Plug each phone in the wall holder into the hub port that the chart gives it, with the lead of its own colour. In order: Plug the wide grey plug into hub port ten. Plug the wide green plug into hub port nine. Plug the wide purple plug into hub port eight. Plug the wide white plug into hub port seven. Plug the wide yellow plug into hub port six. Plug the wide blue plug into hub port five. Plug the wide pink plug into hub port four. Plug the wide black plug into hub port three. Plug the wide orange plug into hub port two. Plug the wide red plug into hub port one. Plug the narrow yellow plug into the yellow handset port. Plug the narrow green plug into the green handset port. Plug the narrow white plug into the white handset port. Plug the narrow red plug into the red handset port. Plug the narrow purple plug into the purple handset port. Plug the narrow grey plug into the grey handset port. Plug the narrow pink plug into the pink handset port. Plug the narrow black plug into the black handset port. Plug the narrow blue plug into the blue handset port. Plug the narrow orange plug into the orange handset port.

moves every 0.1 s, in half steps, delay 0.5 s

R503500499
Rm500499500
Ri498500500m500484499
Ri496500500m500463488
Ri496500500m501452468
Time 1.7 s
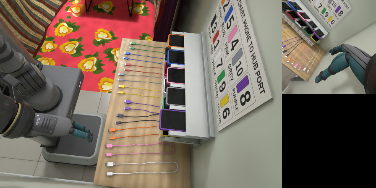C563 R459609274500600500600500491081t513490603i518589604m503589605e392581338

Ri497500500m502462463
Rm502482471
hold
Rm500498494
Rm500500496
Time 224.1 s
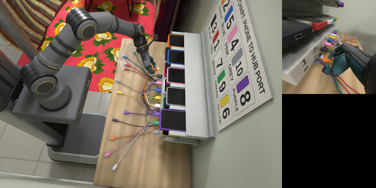C563 R524693382557581488484497401006t515526590i515550592m506537553e451613372

hold
hold
hold
R508500496
R514500496
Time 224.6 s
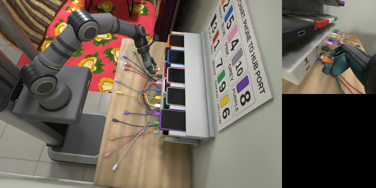C563 R525694382558581488484497401006t515526590i515551592m506537553e451614372

R514500496
hold
hold
hold
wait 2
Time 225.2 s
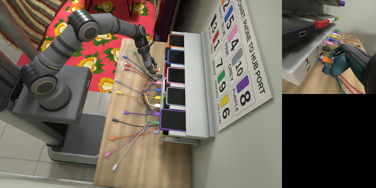C563 R526694382558581488484497401006t515526590i515551592m506537553e451614372

R503498497
R507498498
R510500497
R510500497
R507496498
R504490499
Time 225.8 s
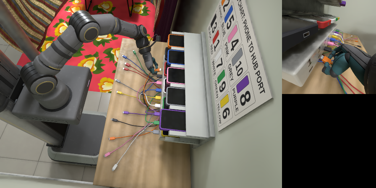C563 R527694382558581488484497401006t515526590i515551592m506537553e452615372

R505488498i501494497
R503488497t501506498i501493496
R505490498t501507497i501492495
R505492498t502509497i502491495
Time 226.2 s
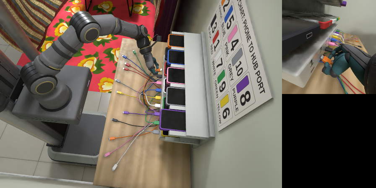C563 R528694382558581488484497401006t515526590i515551592m506537553e452615372

R504494499t502510496i502490495
Rt502511495i502489494
hold
hold
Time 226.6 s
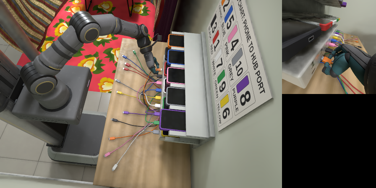C563 R528693382558581488484497401006t515526590i515551592m506537553e452615372

R503496497t503513494i503487492
R506496496t504517492i504484490
R508496496t504517491i504483489
R511496498t504518491i504482489
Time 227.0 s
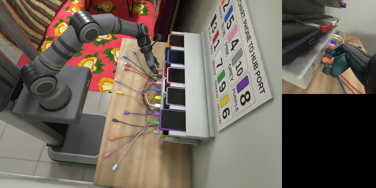C563 R529692382558581488484497401006t514526590i515551592m506537553e452615372

R514496496
R516498495
R516498495
R518500496
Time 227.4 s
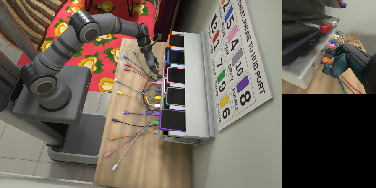C563 R529691382558581488484497401006t514526590i515551592m506537553e452615372

hold
hold
hold
Rt504519490i504481487
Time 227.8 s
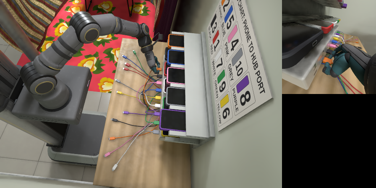C563 R530691382558581488484497401006t514526590i515551592m506537553e453615372

Rt504520489
R511500493i505480486
R511500493
Rt505520489
R513500494
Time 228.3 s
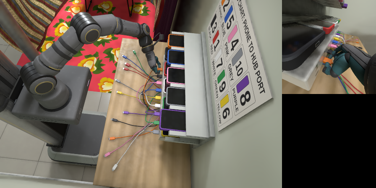C563 R530691382558581488484497401006t514526590i515551592m506537553e453616372

hold
hold
hold
R508500496t503511495i502489494
R503498499t501500500i500499500
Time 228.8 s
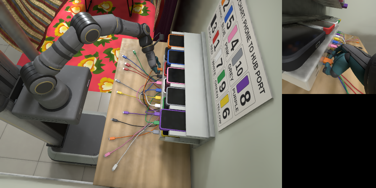C563 R531691382558581488484497401006t513526590i515552592m506537553e453616372

R500498500t500499500i500501500
R500496500t500498500i500502500
R498494499t500497501i500502500
R496488499t500496501i500503500
R491482497t500496500i499506499m500499504
R482476498t501498500i500504499m500499506
R463468502500498500500m500498506
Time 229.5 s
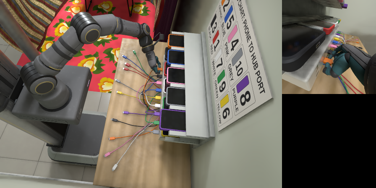C563 R531691382558581488484497401006t513526590i515552592m506537553e453616372

R445464506498492499500m500500505
R442470508492472497500m500500504
R451480508487452494500
R466492507484438490500
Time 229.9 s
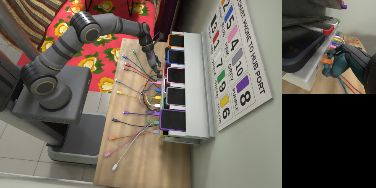C563 R530690382558581488484497401012t513522591i515556592m506537553e453615371

R476498509485430488500
R480502508485428488500
R480504508487426487500
R480504508489426488500
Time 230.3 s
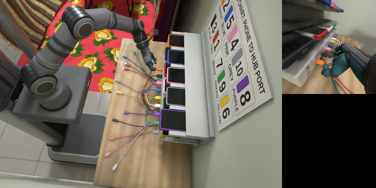C563 R523684383559580490489496401013t514521591i515558591m506536560e447607370

R478504507493426489500
R479502505495428490500
R479502505497430490500
R479500505496432492500
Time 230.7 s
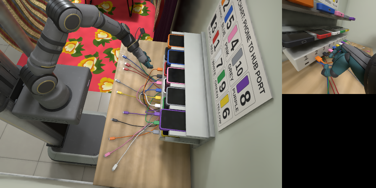C563 R518683386564576506526486404013t514521591i515558591m506536562e439598367

R479502505498434495500
R480500508499436497500
R480500508498438499500
R482500509497438501500
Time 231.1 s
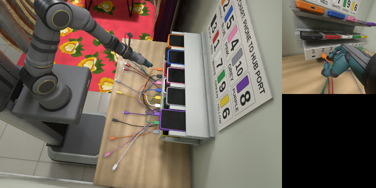C563 R515684388562573529561478424013t514521591i515558591m506536562e434593363

R482500509497438501500
R483498507497436503500
R482498509496436505500
R482498509493436508500
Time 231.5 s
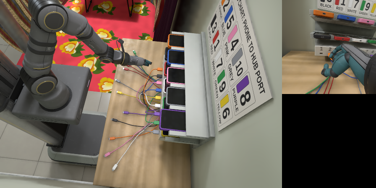C563 R511684390550571549584474452013t514521591i515558591m506536562e434590358

R482500509491436508500e515504475
R480502510489436509500e517506482
R480504510486434510500
R477508511482432509500
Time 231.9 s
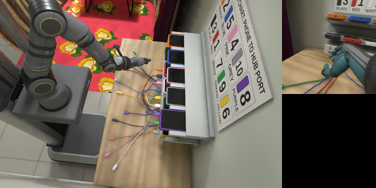C563 R507684392529573562596475485013t514521591i515558591m506536562e435589352

R473512510480430508500
R469522510477428507500
R463532510475430506500
R461552510477440505500
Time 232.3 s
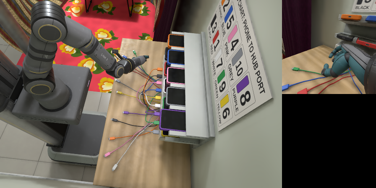C563 R503685394503576565596479521013t514521591i515558591m506536562e438590347

R459568507482452502500
R468574506489470501500
R477566505
R489544502
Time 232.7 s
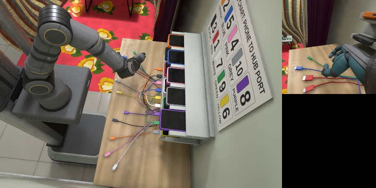C563 R498687396476582552581488557013t514521591i515558591m506536562e442592346

hold
hold
hold
hold
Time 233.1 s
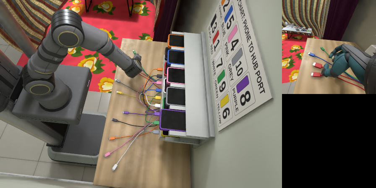C563 R491697397461586532560497580013t514521591i515558591m506536562e448597350

R494504511500498500500t500501500i499499500
R487510519500496500500t500505498i500495498m500500499
R485520520t500501500i500499500m500501501
R487526514500496500500t501505498i501495498m500500499
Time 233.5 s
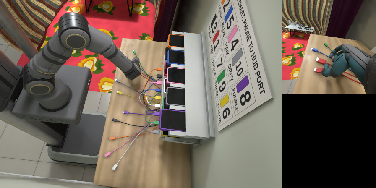C563 R490703398461586531559498581013t514521591i515558591m506536562e451600350

R493526508t501500501i500500501m500500501
R497520503500498500500t500501499i500497499
Rt500498501i500501501
Ri500501501
hold
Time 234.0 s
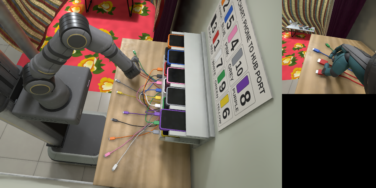C563 R488704400460587530557498582009t514524590i515555591m506536561e452601352

hold
hold
hold
Rt500504501i501495500
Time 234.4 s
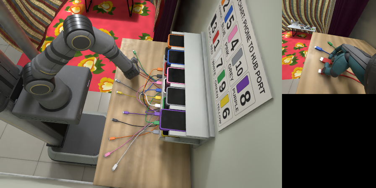C563 R487708401460586530556498583008t515525590i515554590m506536562e454603352

R501498498
Ri500495500
R500498500t499501500i499499500
R494500504t500500498i500498498m500500499
R487502508t500501498i501497498m500500498
R482502511t501502498i501496498m500500497
R481502512t500503499
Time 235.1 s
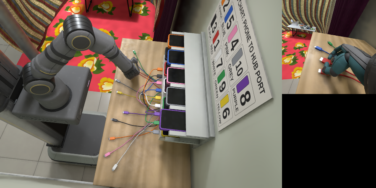C563 R487708401460587530556498583005t515526591i515552592m506536562e453603352

R478504514t500503499m500500497
R481506512t500502500i500498500
R484508509
R490512505t500503499i500497499m500501498
hold
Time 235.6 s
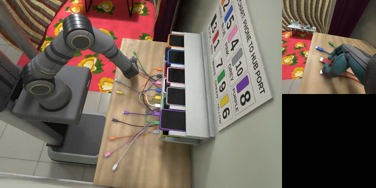C563 R486708402460587530556498583006t515526590i515551591m506536561e453603353

R497510501
hold
hold
hold
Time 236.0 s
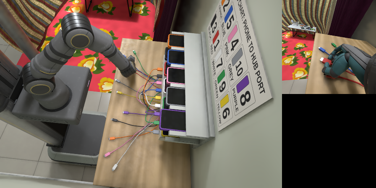C563 R483708404460587530556498583006t515525590i515551591m506536558e452602353

hold
hold
Rt500504499i501495499
Rt500508498i501492497
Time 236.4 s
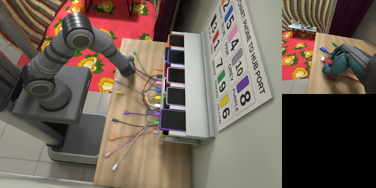C563 R482709405460587530556498583006t515525590i515551591m506537556e453603354

R500502500t500512496i502489495m500500498
R500498500t500512495i502489494
R500494500m500500498
R500488500m500500498
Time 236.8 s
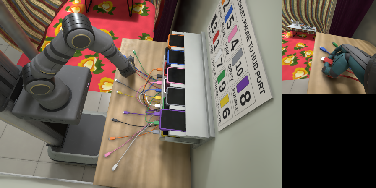C563 R482709405460587530556498583006t515525590i515551591m506537556e453603354

R501482498t500510496i502490495
R501476498t500507498i501493497
R501472498t500505498i501494498m500501499
R501472498
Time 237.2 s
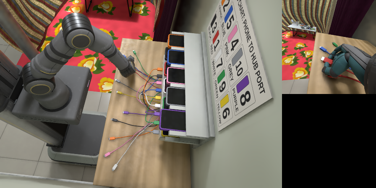C563 R482709405460587530556498583006t515526590i515551592m506537555e453603354

Ri501494497
R501490498
hold
hold
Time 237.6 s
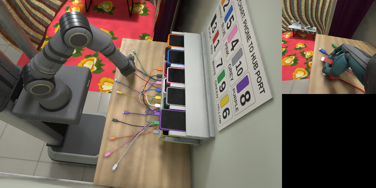C563 R482706405460587530556498583006t515526590i515551592m506537553e451601353

hold
R503476499
R509452499502504501500
R519432500506520500500
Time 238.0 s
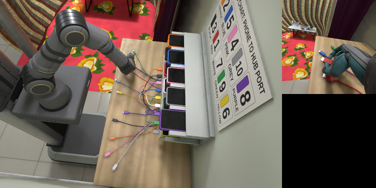C563 R482704405460587530556498583007t515525590i515551592m506538552e449599353

R530426500513538500500
R539432498519554500500
R544442496522562499500
R540458495520564496500
R537468492518566496500
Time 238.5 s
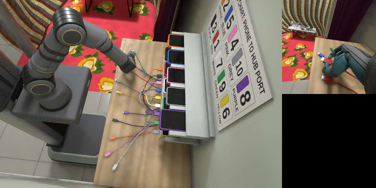C563 R483699405460586531557498582007t515525590i515551592m506538552e448598352

R531478490516564495500t501506498
R529484489515562494500t501508497i501493496
R527488490513558494500t501509497i502492496
R525492489511558493500t501510496i502491495
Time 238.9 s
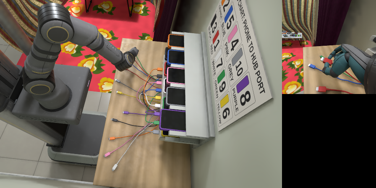C563 R490688405472583549579490561007t515525590i515551592m506538552e441592348

R523494489508558494500t501511495i502490494
R523496489508558494500t501512494i502488493
R521496488506558496500
R520498490505558498500e482504540
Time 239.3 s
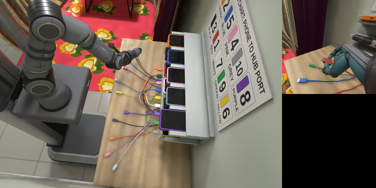C563 R496684405495578563594483528007t515525590i515551592m506538552e436589348

R520498490505558498500
R522498493504558499500
R524498491502560501500
R524498491503564503500
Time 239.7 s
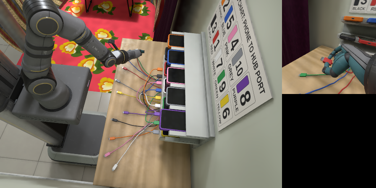C563 R500683403519574564598479496006t515526590i516551592m506538552e433588351

R524498491503566503500
R523498493504568506500
R523498493504568508500
R525500494506570508500
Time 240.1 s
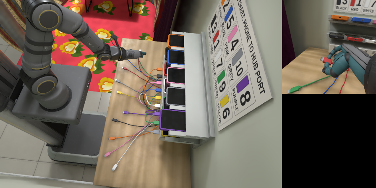C563 R504683401539572557591479464006t514526590i517551592m506538552e430589358

R527502490507572511500
R525504489509572511500t503510496i500490495
R525504489511570512500t503511495i500489494
R525506489511570510500t503512495
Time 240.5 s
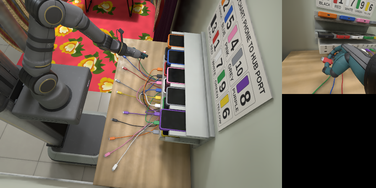C563 R509683399556572540572482433006t514526590i517550592m506538552e430591364

R525510489513570511500
R527514488514568509500t501512494
R534524486514560509500
R543532485511548506500
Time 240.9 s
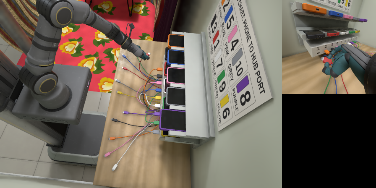C563 R514683397564575519540488409006t515526590i516550592m506538552e434596370

R547536487508530503500
R546534488504514501500
R532522492
R518510496t500509496i501492496
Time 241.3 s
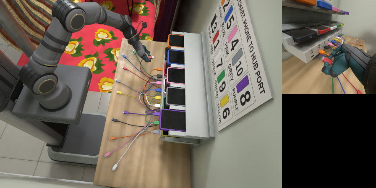C563 R518685395563577499502497400006t516526591i515550592m506538552e441605374

Rt500505498i501495498
hold
hold
R505500498499496502500t500506497
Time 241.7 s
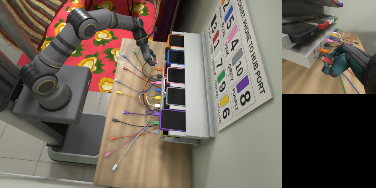C563 R525691393561579491484500401006t516526591i515550592m506538552e449615376

R510502497497490503500
R514504496494488504500
R514506496494486504500
hold
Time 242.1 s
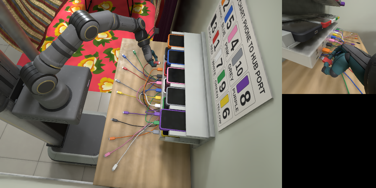C563 R526691393561579491485500401006t516525591i515551592m506538552e450617376

hold
hold
hold
hold
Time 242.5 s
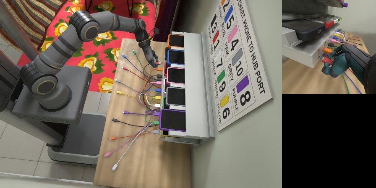C563 R528692393559580492489498401007t516525591i515551592m506538552e451618376

R503498497
R505496498
R508498496
R510498497t500507497i501494497
R510496497t500508496i502493496
R510494497t500510496i502492496
R510494495t500511495i502491495
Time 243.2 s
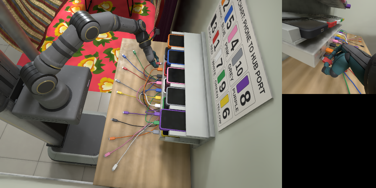C563 R529692392559580493493497400007t516525591i515551592m506538552e451618376

R510494495t501512495i502489494
Rt502512494
R509494499
hold
